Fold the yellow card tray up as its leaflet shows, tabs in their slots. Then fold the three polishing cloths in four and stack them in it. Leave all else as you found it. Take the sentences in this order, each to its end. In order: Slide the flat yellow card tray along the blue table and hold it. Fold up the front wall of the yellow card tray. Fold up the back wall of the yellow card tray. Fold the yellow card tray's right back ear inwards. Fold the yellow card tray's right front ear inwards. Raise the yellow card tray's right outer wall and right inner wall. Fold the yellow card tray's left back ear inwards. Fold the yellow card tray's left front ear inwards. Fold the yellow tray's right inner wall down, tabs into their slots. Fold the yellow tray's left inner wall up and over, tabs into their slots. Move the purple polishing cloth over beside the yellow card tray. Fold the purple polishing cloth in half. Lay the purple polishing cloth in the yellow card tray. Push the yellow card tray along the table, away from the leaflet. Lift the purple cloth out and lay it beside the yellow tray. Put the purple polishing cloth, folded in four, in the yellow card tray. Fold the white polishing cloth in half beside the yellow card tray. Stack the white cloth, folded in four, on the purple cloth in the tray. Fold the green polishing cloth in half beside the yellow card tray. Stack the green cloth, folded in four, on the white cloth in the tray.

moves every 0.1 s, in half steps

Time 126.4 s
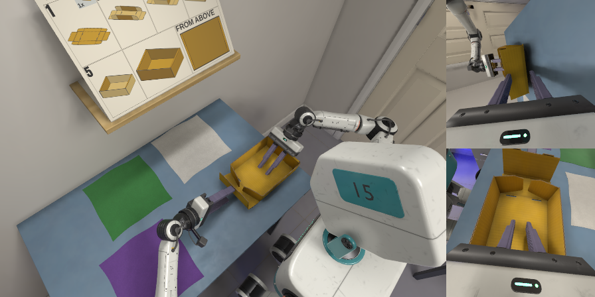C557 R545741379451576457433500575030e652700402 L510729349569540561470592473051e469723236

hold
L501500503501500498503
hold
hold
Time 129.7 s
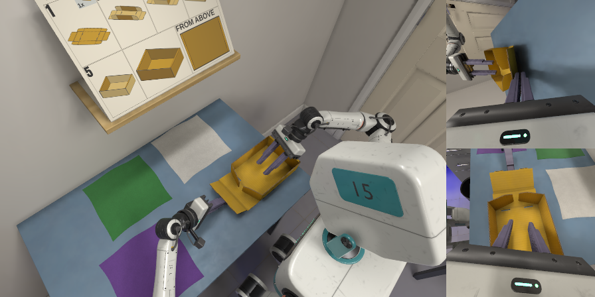C557 R541729375446580472462507592042e649697404 L506736346564553556460585465004e467720235

R489474491497530493504
R489478491497530493500
R489484491497530493512
R489490491497530493500
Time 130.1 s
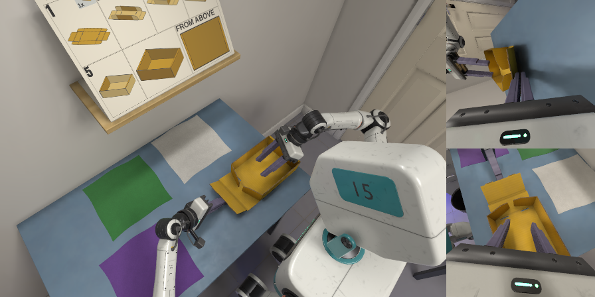C557 R539724373445582483485510598058e644695406 L506736346564553556460585465004e467720235

R491494492497530493512
R492496495497532493500
R492496495497530493513
R492498495497530493500
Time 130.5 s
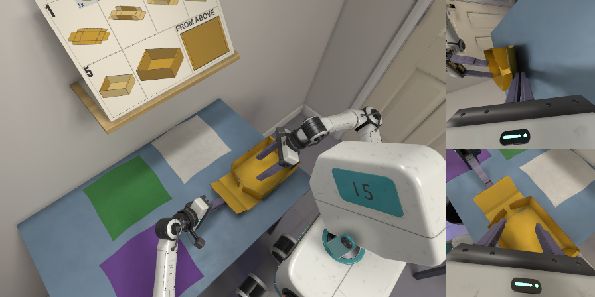C557 R537723372447585494509512599083e636693408 L506736346564553556460585465004e467720235

R493498493497530493512
R493498493497530493500
R492498495497530493512e454480506
R492498495497530493500
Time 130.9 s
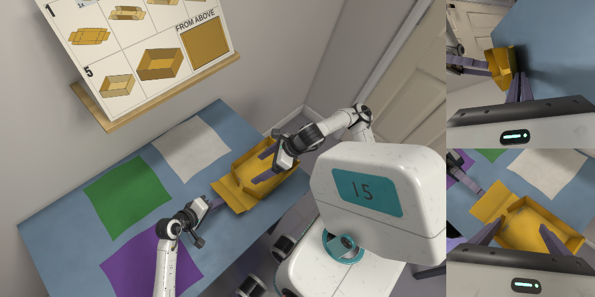C557 R535723371451587504532513594107e626691409 L506736346563553556460585465004e467720235

R492500495497530493510
R490504494498530492500
R488510492498530492505
R487512494497530493500
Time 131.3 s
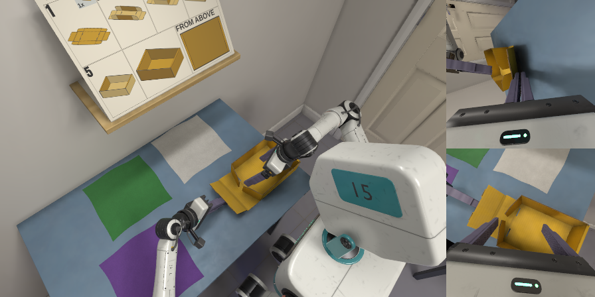C557 R533724369458590513553513584122e614687409 L506736346563553556460585465004e467720235

R488514497497530493504
R488514497497526493500
R490514496498522496500
R492512497499516497500
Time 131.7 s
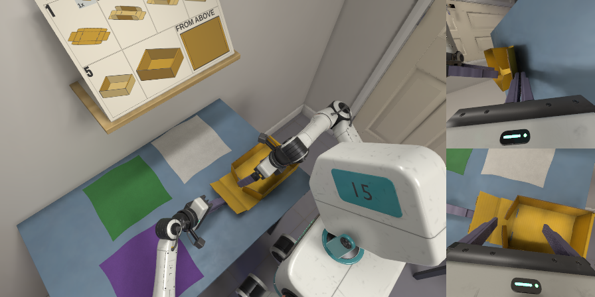C557 R530727369465592519569512572126e605686408 L506736346563553556460585465004e467720235

R494508498499510497500
hold
hold
hold
R500506500
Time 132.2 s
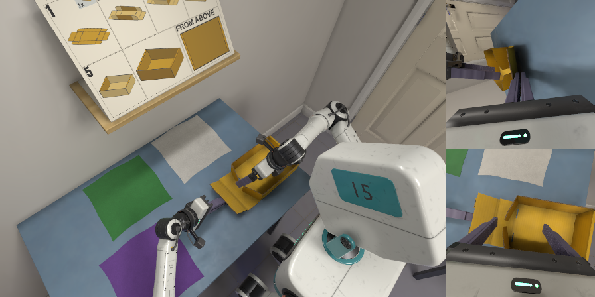C557 R530728368466592519571511570126e603686407 L506736346564553556460585465004e467720235

R500512500
R502518501499502502500
R501522503
R501526503499502502500
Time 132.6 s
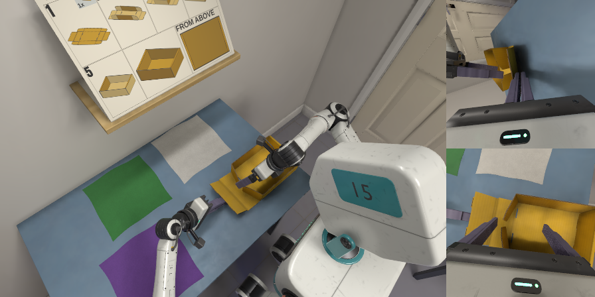C557 R530731369466592519571512569126e604689407 L506736346564553556460585465004e467720235

R501528503
R501526503500502500500
R502524501500502500500
R500518500499502502500
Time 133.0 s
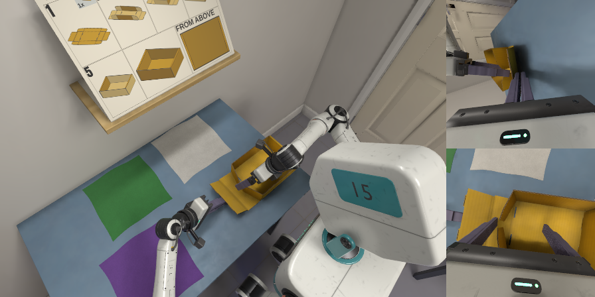C557 R530737369466592519572513568126e605692408 L506736346564553556460585465004e467720235

R499512502
hold
R502502501
hold
